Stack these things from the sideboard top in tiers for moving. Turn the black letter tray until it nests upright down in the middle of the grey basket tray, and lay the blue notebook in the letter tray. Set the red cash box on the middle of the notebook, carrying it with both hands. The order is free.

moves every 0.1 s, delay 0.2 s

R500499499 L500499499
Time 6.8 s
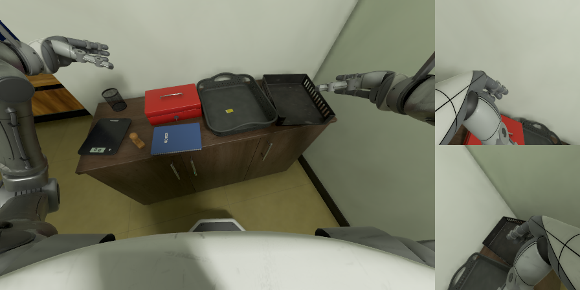C556 R578554339442544569581524553104t509490633i525612635m507613635r489613631e653523239 L419548365580540545552491415103t509510633i525388635m506387635r489387631e372602277

hold
R502499500500501500500
R505500502500502501500
R508500504500503502500
R511501505500504503500e502509501
R515502507500505504500e503513500
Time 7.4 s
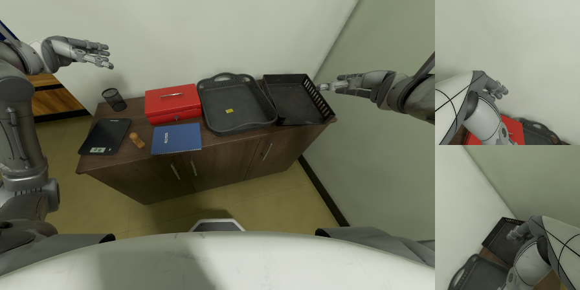C556 R579554340443544570582525551104t509490633i525612635m507613635r489613631e653523239 L419548365580540545552491415103t509510633i525388635m506387635r489387631e372602277

R517503510499506505500e503511501
R519505511499507506500e503513502
R520506512499508507500e503515503
R521509514498508507500e503518506
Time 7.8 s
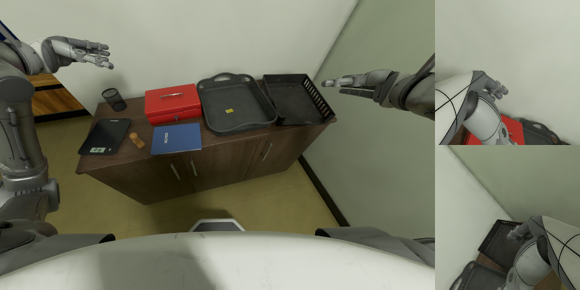C556 R586556345446541574584531544104t509490633i525612635m507613635r489613631e654527239 L419548365580540545552491415103t509510633i525388635m507387635r489387631e372602277

R521512516498508508500e503519507
R520515518497508508500e502521512
R517519519496508509500e501522516
R513522520496507509500e500523519
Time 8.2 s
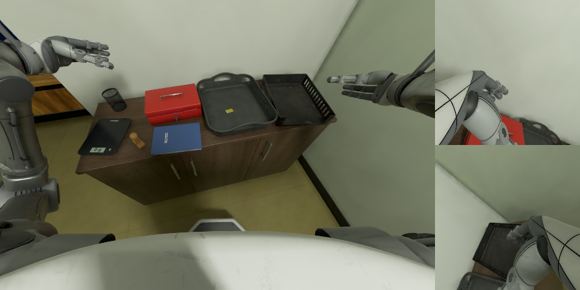C556 R595560352450537578584542534104t509490633i525612635m507613635r489613631e655536240 L419548365580540545552491415103t509510633i525388635m506387635r489387631e372602277

R509525522495507509500e499524522 Le501500501
R504528524494506508500
R498530526494504507500e496523531
R492531527493503506500e494521535
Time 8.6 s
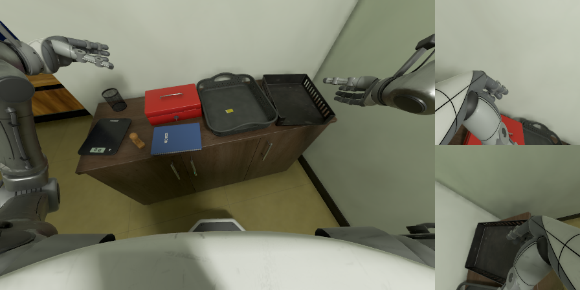C556 R600571361454536581581555522104t509490633i525612635m507613635r489613631e655546248 L419548365580540545552491415103t509510633i525388635m507387635r489387631e372602277

R486532527492502505500e492518538
R480531527492501504500e488513543
R476530527492500502500e486511544
R473528526492500500500e483508546
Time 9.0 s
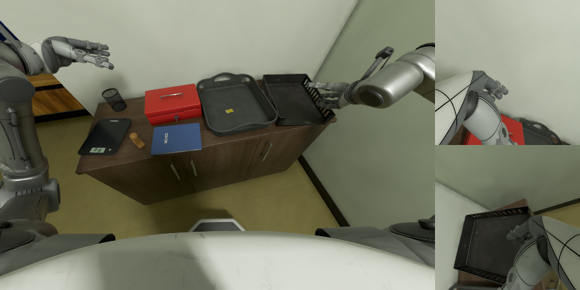C556 R596585373453540578576564513104t509490633i525612635m507613635r489613631e653555262 L419548364580540545552491415103t509510633i525388635m507387635r489387631e372602277

R471525526492499498500e480501548
R470523524493498496500e478495547
R472519523494498494500e477489545
R474514521495498492500e474485544
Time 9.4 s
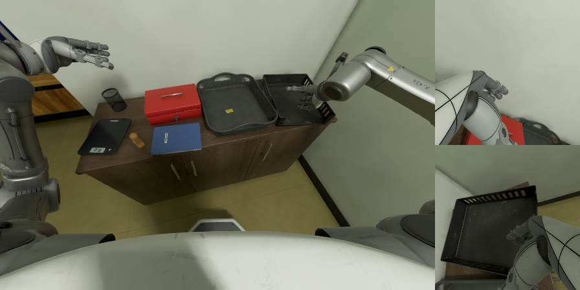C556 R585597385453549573576564506104t509490633i525612635m507613635r489613631e646557281 L419548364580540545552491415103t509510633i525388635m506387635r489387631e372602277

R478510520495498490500e475482540
R482506519496498489500e474479537
R486503518498499488500e473477534
R490498518499500488500e472475531
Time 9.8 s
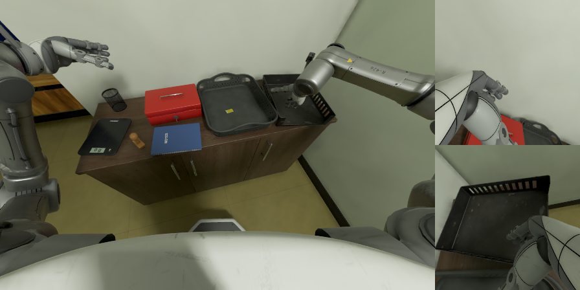C556 R575604394457560567584555504104t509490633i525612635m507613635r489613631e636551299 L419548364580540545552491415103t509510633i525388635m506387635r489387631e372602277

R494494516500500488500e474475526
R498492515501500488500e475475522
R501489515501501488500e476476519
R502487514501501489500e478478516
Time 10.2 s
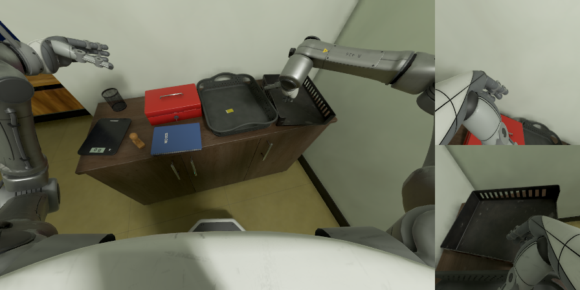C556 R571603402468567567592539504104t509490633i525612635m507613635r489613631e626540312 L419548364580540545552491415103t509510633i525388635m506387635r489387631e372602277

R503486512502501490500e480479513
R504487510502501492500e483482510
R504488508502501493500e487487507
R504489506502501495500e489490506
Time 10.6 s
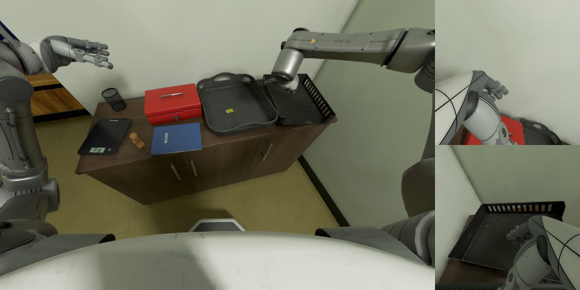C556 R573598408480570568597524504104t509490633i525612635m507613635r489613631e617530318 L419548364580540545552491415103t509510633i525388635m506387635r489387631e372602277

R503493503501501497500e493495504
R502495501501501498500e495497503
hold
hold
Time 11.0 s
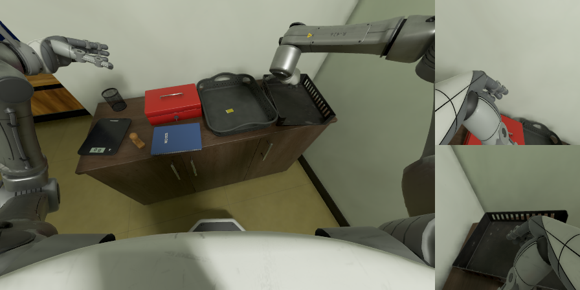C556 R574595411485570570598518503104t509490633i525612635m507613635r489613631e613525320 L419548364580540545552491415103t509510633i525388635m506387635r489387631e372602277

hold
hold
hold
R500498498
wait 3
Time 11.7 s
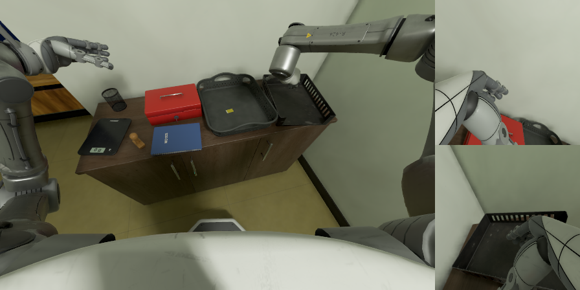C556 R574595411486570570598517503104t509490633i525612635m507613635r489613631e613525320 L419548364580540545552491415103t509510633i525388635m507387635r489387631e372602277

R501507499t500502501i500498501m500498500r500498500
R501516499500499500500t501505501i500495501m500494500r500494500
R501526499t501508500i500492500m500491500r500492500
R501530499t502509500i500492499m500490500r500490500
R501526499t502510500m500490500r500490500
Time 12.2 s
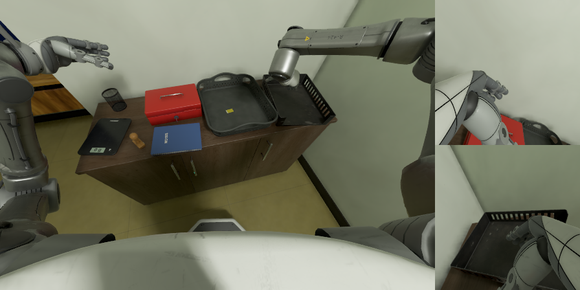C556 R575598411485570570598517503100t509493634i525608636m507610635r489610631e613526320 L419548364580540545552491415103t509510633i525388635m506387635r489387631e372602277

R501518499t502510500i500495499m500490500r500490500
R501509498t502510500i500493500m500489500r500490500 L500499498
Rt502510500i500490500m500489500r500489500
Rt502511500i500489500m500489500r500489500
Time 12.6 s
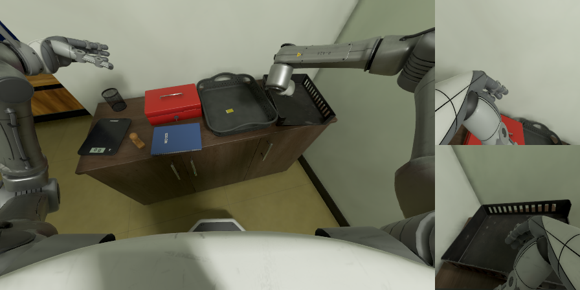C556 R575609411485570570598517504077t511505634i525599635m506597635r489597631e611532322 L419548364580540545552491415103t509510633i525388635m506387635r489387631e372602277

Rt502511500i500489500m500490500r500489500
Rt502509500i500490500m500490500r500489500
Rt501509500i500490500m500490500r500489500
Rt501509500i500489500m500489500r500490500
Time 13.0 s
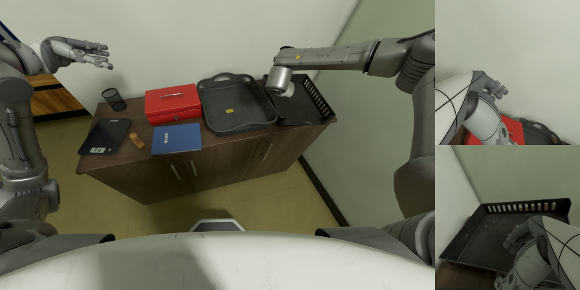C556 R575610411485570570598517504050t513519634i525586635m506583635r489583631e611533322 L419548364580540545552491415103t509510633i525388635m507387635r489387631e372602277

R500499499t501509500i500489500m500495500r500495500
Rt500502500i500496500m500496500r500497500
Rt500502500i500497500
hold
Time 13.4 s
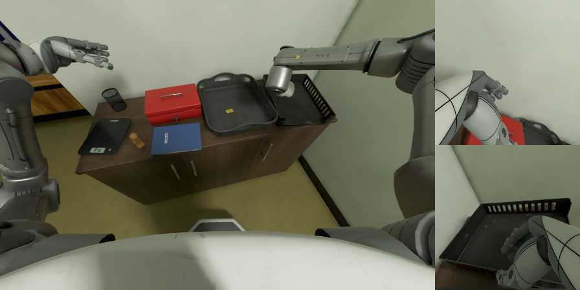C556 R575610411485570570598517504026t515530634i525572635m506570635r489571631e611533322 L419548364580540545552491415103t509510633i525388635m506387635r489387631e372602277

R500503501t500499500i500499500
R500507503t500502500i500499500
R500511504t500506499i500496499m500498499
R500513505t500500501i500499500m500500499
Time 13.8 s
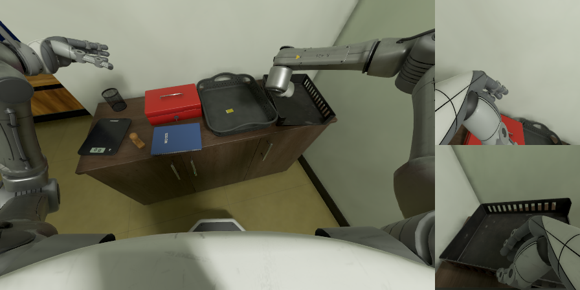C556 R575610411485570570598517504022t515531634i525569635m506569635r489570631e611533323 L419548364580540545552491415103t509510633i525388635m506387635r489387631e372602277

R500515505t500500501m500501500
R500515505m500501501
R500513505
R503511504500500500500t500500499
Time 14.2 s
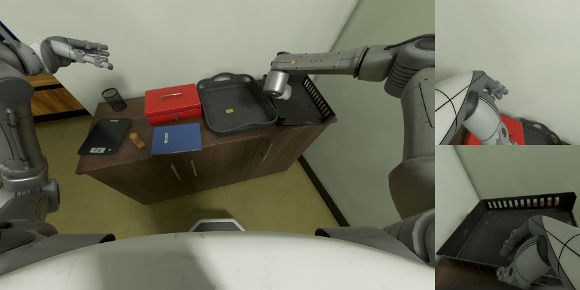C556 R575616414485570570598517504020t515532635i525568635m506568635r489570631e609537324 L419548364580540545552491415103t509510633i525388635m507387635r489387631e372602277

R504510503
R505509503
R505509503
R505509503
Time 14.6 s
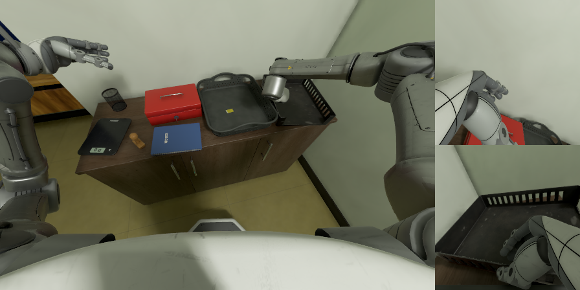C556 R575622416485570570598517504020t516533634i525568635m506569636r489570631e607541325 L419548364580540545552491415103t509510633i525388635m506387635r489387631e372602277

R504509503t500501500
R504507502
R503503501
hold
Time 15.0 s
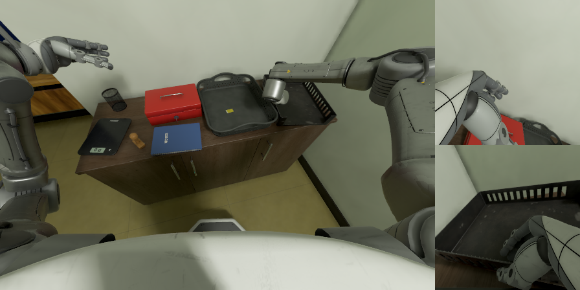C556 R577626418485570570598517504020t516532634i525568635m506569636r489570631e607544326 L419548364580540545552491415103t509510633i525388635m507387635r489387631e372602277

R501499499
Ri500499500m500498500r500499500
Rt501504500i500496500m500495500r500495500
Ri500495500m500494500r500495500
Rt500499500i500495500m500494500r500495500
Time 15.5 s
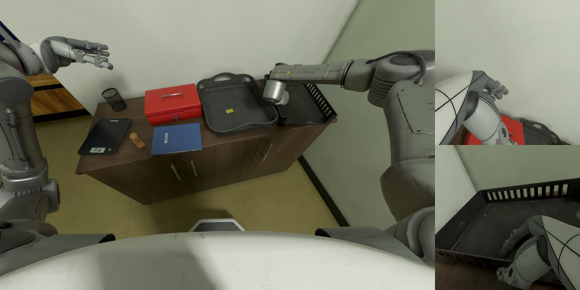C556 R578627418485570570598517504020t516532634i525568635m506568636r489569631e607545326 L419548364580540545552491415103t509510633i525388635m507387635r489387631e372602277

Ri500495500m500494500r500495500
Ri500495500m500494499r500495500
Ri500495500m500494499r500495500
Ri500494500m500496500r500494500
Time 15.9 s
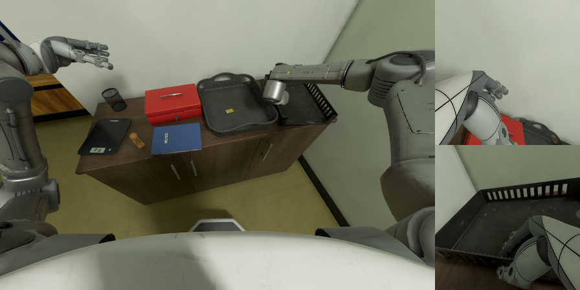C556 R578627418485570570598517504012t516533634i525562636m506561636r489563632e607545326 L419548364580540545552491415103t509510633i525388635m507387635r489387631e372602277

Rt501508498i499496498m500499499
Rt502520494i498491495m500496497r500494500
Rt503531489i497486493m499492496r500497500
Rt504532486i497486493m499490495r500492496
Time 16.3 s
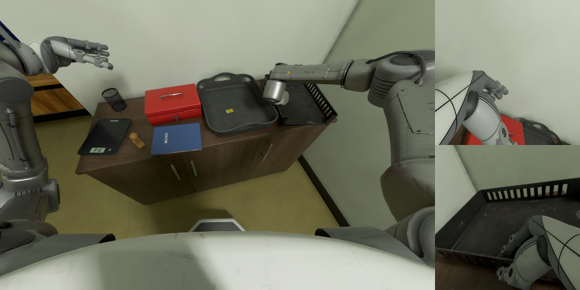C556 R578627418485570570598517504005t516534634i524555635m506555635r489556632e607545326 L419548364580540545552491415103t509510633i525388635m506387635r489387631e372602277

Rt503531486r500490495
R500496498500500498500t503532486m500490495
R500491497500500495500t503532485i495489494r500492496
R500485496501500492500t504532485
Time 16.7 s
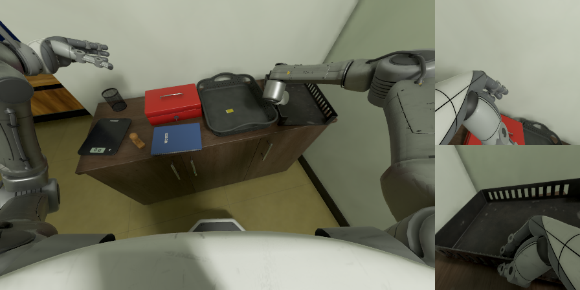C556 R578627418485570570598517504000t517538633i526550633m506554634r488556632e607544326 L419548364580540545552491415103t509510633i525388635m506387635r489387631e372602277

R499479495501500488500t504532485i494488494
R499474494501500485500t503532485i494486493r501495498
R499469494501501483500t503531486
R499466494500501482500t503530486i496482490
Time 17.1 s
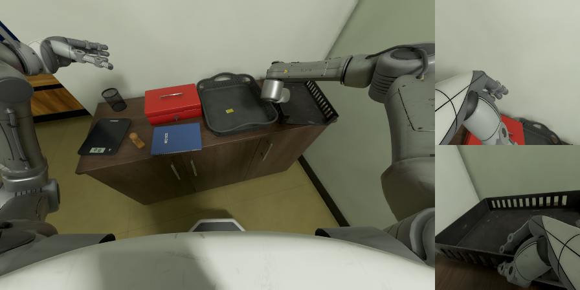C556 R578622417493571570600505504000t517539633i527552634m507553634r488553631e605541327 L419548364580540545552491415103t509510633i525388635m506387635r489387631e372602276

R499464494500500481500t503529487i498480490
R499464495501500482500t503528487i498479489r500499500
R500466496501500484500t502528487i497477488e483481505
R499473496501500488500t502528487
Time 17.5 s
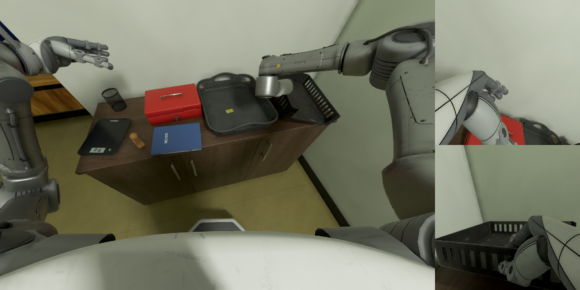C556 R578608414512570571598480504000t517541633i523556635m507553634r489550630e600533329 L419548364580540545552491415103t509510633i525388635m506387635r489387631e372602276

R500481497501501492500t502527487r500497499
R501490498500501495500t502528487
R501496499t502528487r500496498
Rt502528487
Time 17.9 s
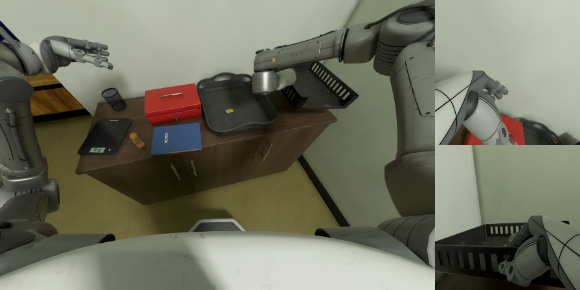C556 R579596413523566572593463504000t517541633i524556635m507553634r489551631e595526330 L419548364580540545552491415103t509510633i525388635m506387635r489387631e372602277

Rt502528487
R500498499t502528487
R494497498t502528488
R485495496501499499500t502528488i495477488r500498499
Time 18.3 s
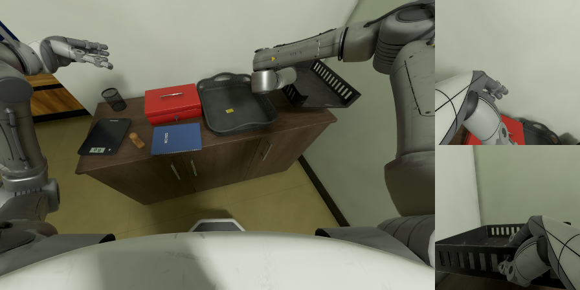C556 R579596413525566571592461503000t517541633i524556635m507553634r489550630e595525330 L419548364580540545552491415103t509510633i525388635m506387635r489387631e372602277

R472492494500498499500t502528488
R461490493500498500500t502528487
R453489492500498500500t502528487e466492509
R449488491500498500500t502528487r500497498e459489509
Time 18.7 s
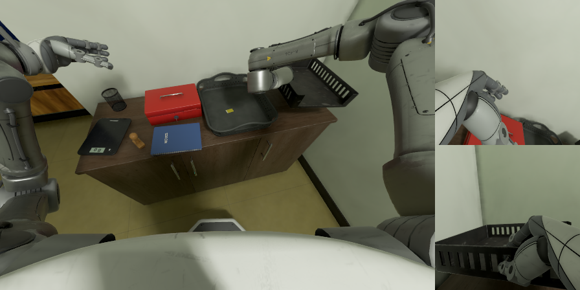C556 R572594412524566572592461505000t517541633i525556635m507553634r489550630e591524331 L419548364580540545552491415103t509510633i525388635m506387635r489387631e372602277

R447488490500498501500t501528487e461494508
R447491490500498501500t501528487i494477487m499493496e461496506
R448493491501497501500t501528487e456493504
R447494491501497502500t501528487i494476487e457496503
